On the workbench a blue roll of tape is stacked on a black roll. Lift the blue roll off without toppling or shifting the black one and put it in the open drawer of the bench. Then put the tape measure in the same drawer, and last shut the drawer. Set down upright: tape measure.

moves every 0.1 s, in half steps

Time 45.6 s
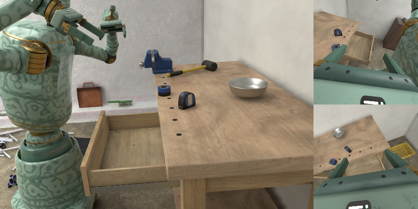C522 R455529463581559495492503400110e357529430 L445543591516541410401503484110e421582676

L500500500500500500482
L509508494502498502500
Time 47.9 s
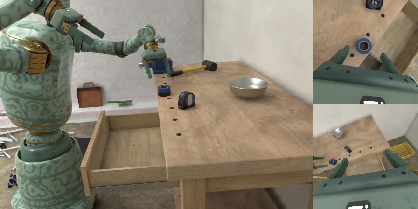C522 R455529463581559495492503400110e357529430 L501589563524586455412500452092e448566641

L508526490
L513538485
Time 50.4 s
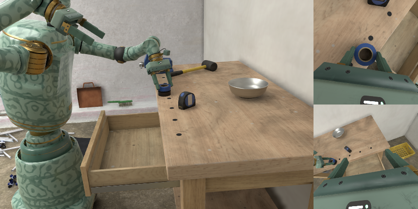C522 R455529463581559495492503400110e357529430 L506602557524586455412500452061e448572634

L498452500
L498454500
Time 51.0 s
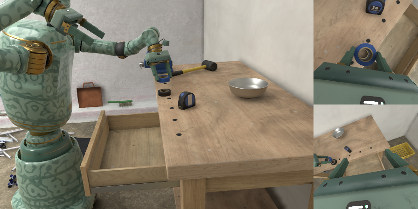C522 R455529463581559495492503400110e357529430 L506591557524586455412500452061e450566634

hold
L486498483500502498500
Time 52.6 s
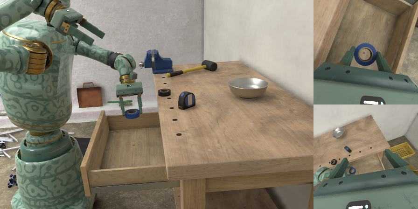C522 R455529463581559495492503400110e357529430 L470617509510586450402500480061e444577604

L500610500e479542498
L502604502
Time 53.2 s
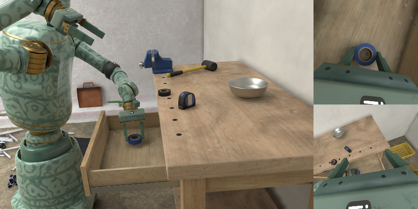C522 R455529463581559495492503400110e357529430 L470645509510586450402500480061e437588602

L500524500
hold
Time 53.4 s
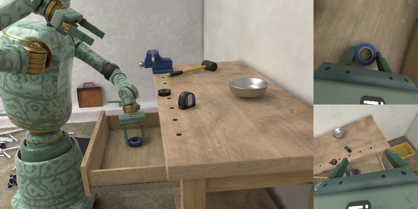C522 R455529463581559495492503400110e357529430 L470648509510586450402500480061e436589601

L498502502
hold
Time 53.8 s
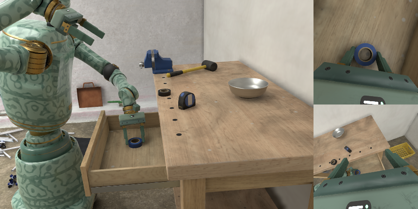C522 R455529463581559495492503400110e357529430 L470649509510586450402500480061e436589601

hold
hold
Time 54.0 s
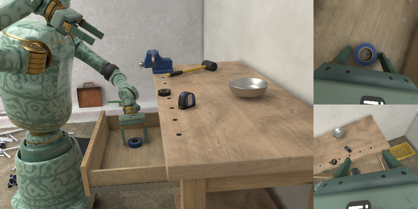C522 R455529463581559495492503400077e357529430 L470649509510586450402500480084e436589601

R500498500
L500498500
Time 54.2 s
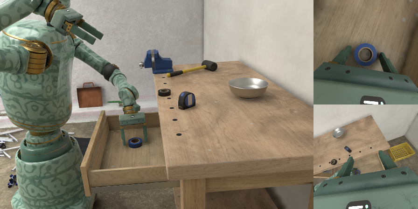C522 R455529463581559495492503400075e357529430 L470649509510586450402500480084e436589601

hold
R500500502 L500494500
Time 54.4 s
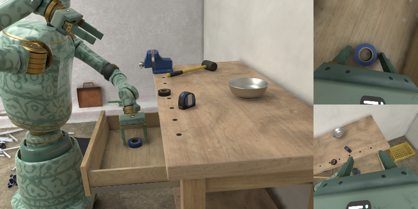C522 R455529463581559495492503400075e357529430 L470649509510586450402500480084e436589601

R512510510498496502500 L498478500
R527524521499492504500 L498460502
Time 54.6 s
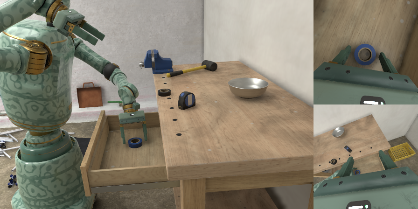C522 R457530464580560496494502400075e358529430 L470646509510586450402500480084e437588601

R544540533497486507500 L500438502
R556552541497482507500 L498418500
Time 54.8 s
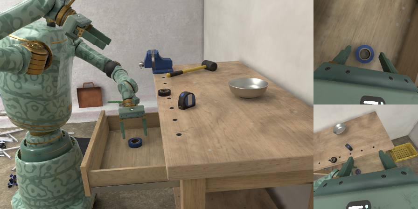C522 R462535468578562500499501400075e364529428 L470638509510586450402500480084e439586603

R566560547498480509500 L496402499500502500500
R571562550496478509500e623560483 L496398501
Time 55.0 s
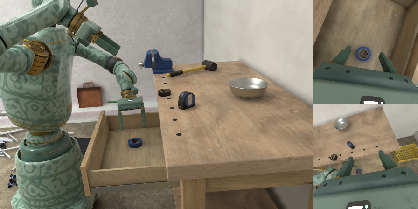C522 R470542473576565505507500400075e374531426 L470627509510586450402500481084e442581604

R568560546496478509500e648610494 L499402504
R563558543498480509500e640622512 L498406509
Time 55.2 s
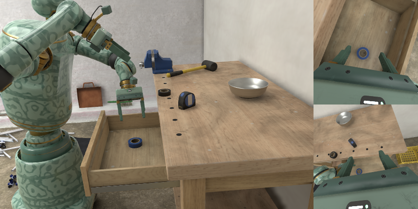C522 R475547477574567509514499401075e389542425 L470619509510586450402500481084e445575605

R564558547498480509500 L496406519
R567560553496480509500 L495404532e521454528
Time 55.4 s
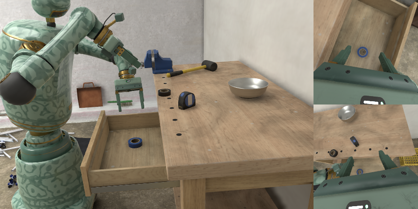C522 R484555483570570516523499403075e402553428 L470607512510586450402500481084e447570607

R569564552496478509500 L492410549e519458541
R571566552496478509500 L492418563e516462556
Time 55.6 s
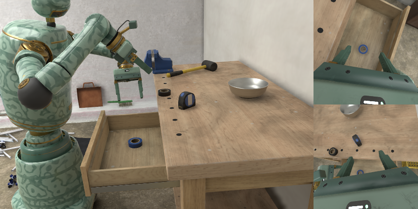C522 R492562488565573520531499405075e411559432 L469597518510586450402500481084e449566612

R569564550496478509500 L493432577e513468569
R569562550496478509500 L491446588e510476580
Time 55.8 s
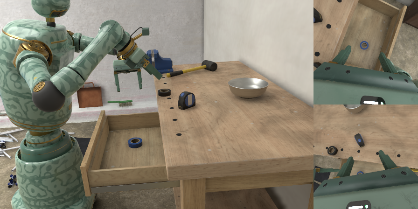C522 R499569494560576525539499408075e418563437 L468590526510586449402500481084e451562619

R570562548496478509500 L491462590e504486581
R568560548496478509500 L493476581e496494573
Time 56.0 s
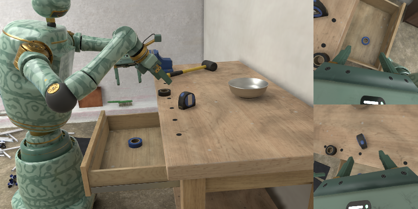C522 R507576499555578528547499411075e425567442 L468586536510586449402500481084e451560628

R563558543496480509500 L494486565
R556550539497482507500 L493494544
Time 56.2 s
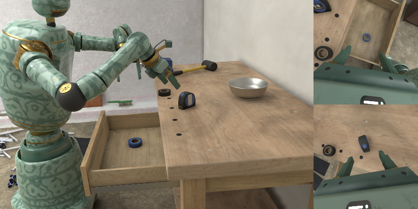C522 R513583504550581531553499415075e431569448 L467585542510586449402500481084e450560635

R543538527499486504500 L497498525
R531526518498490502500
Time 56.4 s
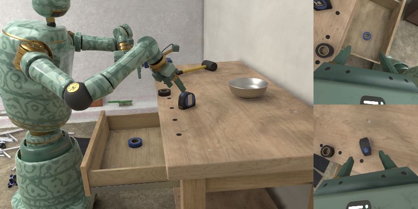C522 R518587507547582533557500418075e435570452 L467585544510586449402500481084e450560638

R514512509
hold
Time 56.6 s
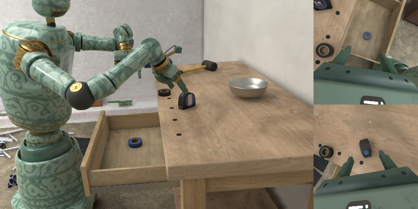C522 R519588508546582533558500419075e437570454 L467585544510586450402500481084e450560638

hold
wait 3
R500496498
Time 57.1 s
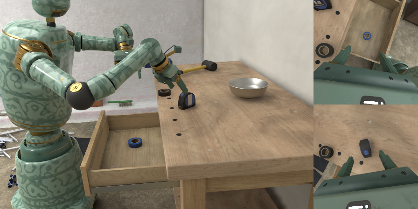C522 R519588508547582533558500419075e436570454 L467585544510586450402500481084e450560638

hold
hold
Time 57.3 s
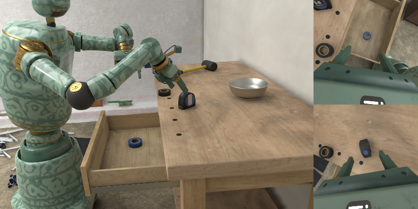C522 R519588508547582533558500419075e437570454 L467585544510586450402500481084e450560638

R506514507
R516530515500498500500
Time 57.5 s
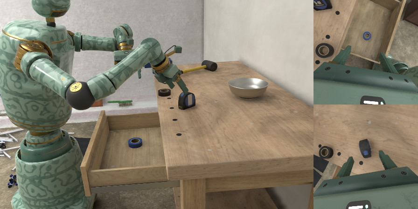C522 R519588508547582533558500419075e437570455 L467585544510586450402500481084e450560638

R525548521500496500500
R530558524500496500500
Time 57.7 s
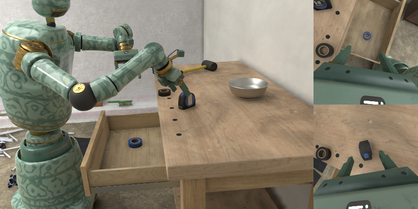C522 R522594510546582534559500420075e438573457 L467585544510586450402500481084e450560638

R530558524
R527550521500498500500
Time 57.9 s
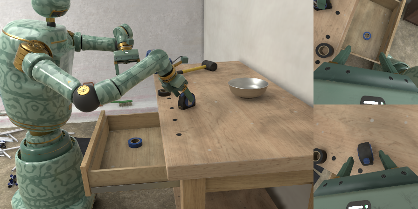C522 R526600513546582534560500420075e440575461 L467585544510586450402500481084e450560638

R520538516500498500500
R513526511
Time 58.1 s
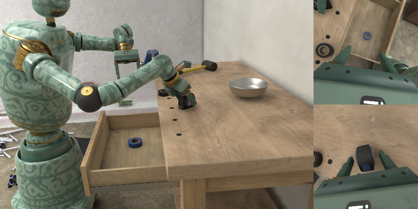C522 R528605515545582535561500421075e441577464 L467585544510586450402500481084e450560638

R505512505
hold
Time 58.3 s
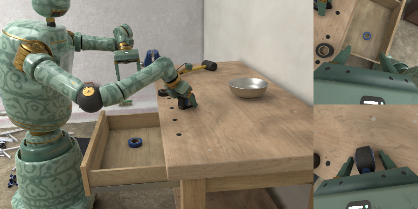C522 R529606516545582535561500421075e441577465 L467585544510586450402500481084e450560638

hold
R498498498500500498460
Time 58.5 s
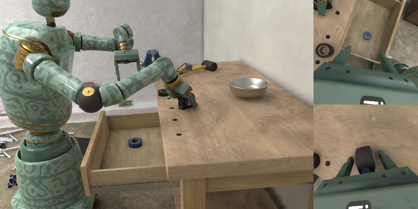C522 R529606516545582535561500421075e441577465 L467585544510586450402500481084e450560638

R498498500500500500460
R500498500500500500460
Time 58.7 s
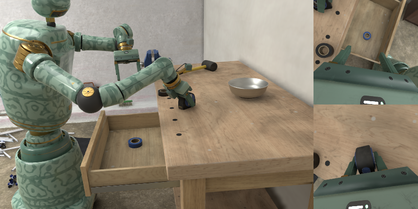C522 R529607515545582535561500421035e441577465 L467585544510586450402500481084e450560638

R500498500500498500465
R498496500
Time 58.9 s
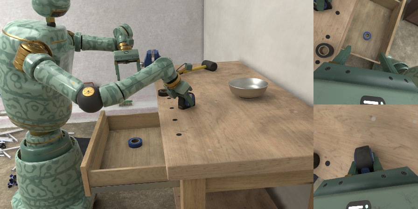C522 R529607515545582535561500421032e441577465 L467585544510586450402500481084e450560638

R498486500
R500472500
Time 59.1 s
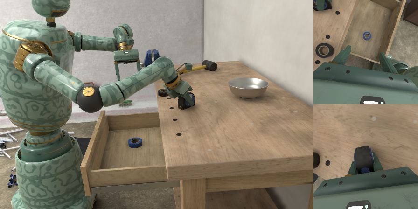C522 R529606516545582535562500421032e441577465 L467585544510586450402500481084e450560638

R500456500
R498448500
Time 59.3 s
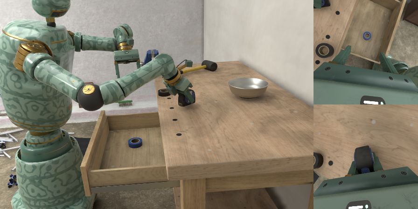C522 R529602515545582535562500421032e442575464 L467585544510586450402500481084e450560638

R498450500
R498458500e506488501
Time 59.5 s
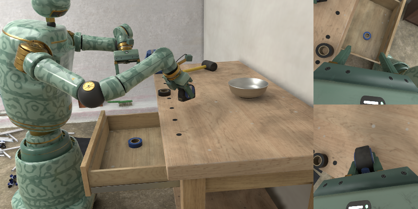C522 R529597515545582535562500421032e443572464 L467585544510586450402500481084e450560638

R498476500e503496503
hold
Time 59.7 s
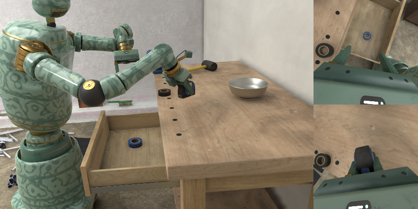C522 R529594515545582535562500421032e443572464 L467585544510586450402500481084e450560638

R498496500
hold
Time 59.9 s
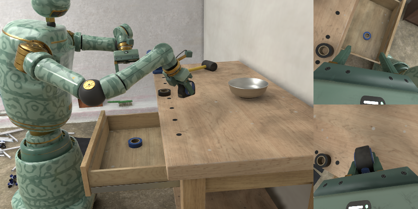C522 R529594515545582535562500421032e443571465 L467585544510586450402500481084e450560638

hold
hold
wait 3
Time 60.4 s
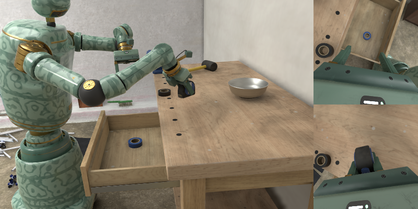C522 R529594515545582535562500421032e443572465 L467585544510586450402500481084e450560638

R481496490500502500500
R462494476
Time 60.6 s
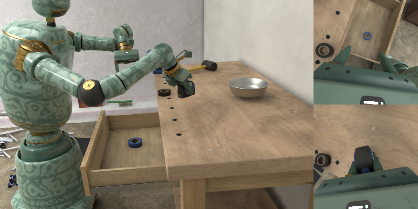C522 R528594515545582535561500421032e443572463 L467585544510586450402500481084e450560638

R444494459500502500500
R431494448500504500500
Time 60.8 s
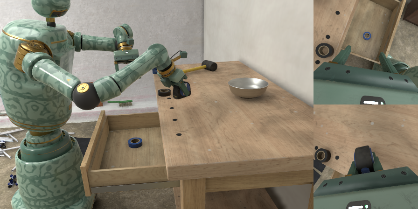C522 R522594511546582534560500420032e438573458 L467585544510586450402500481084e450560638

R421494440
R414494435500504500500
